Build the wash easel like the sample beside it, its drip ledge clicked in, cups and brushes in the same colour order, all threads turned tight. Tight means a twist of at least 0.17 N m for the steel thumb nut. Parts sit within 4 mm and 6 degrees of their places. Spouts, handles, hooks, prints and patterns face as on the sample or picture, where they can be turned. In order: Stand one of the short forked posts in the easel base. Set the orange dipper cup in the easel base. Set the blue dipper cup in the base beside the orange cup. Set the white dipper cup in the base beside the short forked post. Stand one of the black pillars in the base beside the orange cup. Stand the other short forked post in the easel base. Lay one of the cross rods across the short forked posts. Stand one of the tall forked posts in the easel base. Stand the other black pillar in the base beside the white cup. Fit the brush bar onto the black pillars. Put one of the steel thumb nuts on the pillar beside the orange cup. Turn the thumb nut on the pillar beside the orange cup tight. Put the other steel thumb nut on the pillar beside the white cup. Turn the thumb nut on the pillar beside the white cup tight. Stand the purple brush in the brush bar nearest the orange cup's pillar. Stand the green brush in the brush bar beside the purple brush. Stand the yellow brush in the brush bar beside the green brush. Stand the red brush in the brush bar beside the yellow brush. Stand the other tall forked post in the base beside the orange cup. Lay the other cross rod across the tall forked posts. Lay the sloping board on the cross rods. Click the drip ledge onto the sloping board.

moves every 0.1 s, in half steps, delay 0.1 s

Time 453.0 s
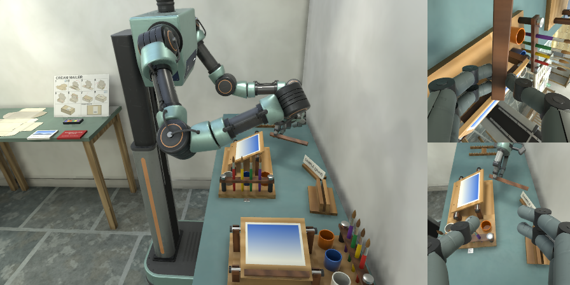C529 R550606462514561578599498485046t500468645i512531646m488531647e466595421 L561654534456567439467426442011t500515644i512487646m488487646e506609585

L503454429471506509500
L503462447476504506500
L501478472486502503500
L499490492
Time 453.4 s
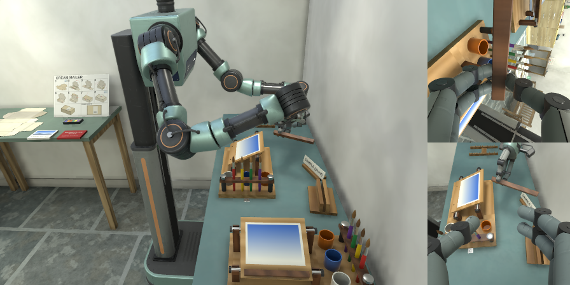C529 R550606462514561578599498485046t500468645i512531646m488531647e466595421 L562645520450551430470414459011t500515644i512487646m488487646e513603580

L498498502498500500500
hold
L498498502
hold
